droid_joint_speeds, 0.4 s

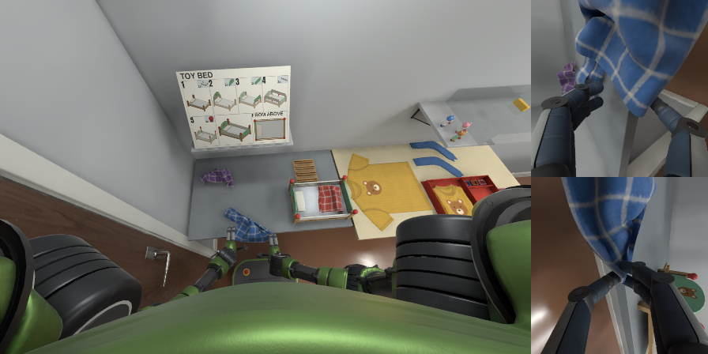R joints -68 -16 66 -19 -43 81, 287 -50 15, 82 4 -57, 57 -3 82, 0, tips 0 -3 146, 12 8 147, -12 9 148. L joints -32 -21 68 -14 -34 43, 324 160 6, 82 1 -57, -57 -1 -82, 60, tips 0 47 146, 12 -30 147, -12 -30 147. Torso joints 837. Base. Camera 95 -3 1064, 47 -3 -88, -6 -100 0

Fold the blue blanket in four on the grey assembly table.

[0.00, 0.00, 0.00, 0.00, 0.00, 0.00, 1.00, 0.000, 0.000, 0.000, 0.000, 0.000, 0.000, 0.000, 0.000, 0.000, -0.15, -0.06, 0.05, -0.05, -0.02, 0.19, 0.68, 0.000, -0.034, -0.001, 0.000, 0.001, 0.000, 0.000, 0.001, 0.000, 0.000, 0.000, 0.000, 0.000]
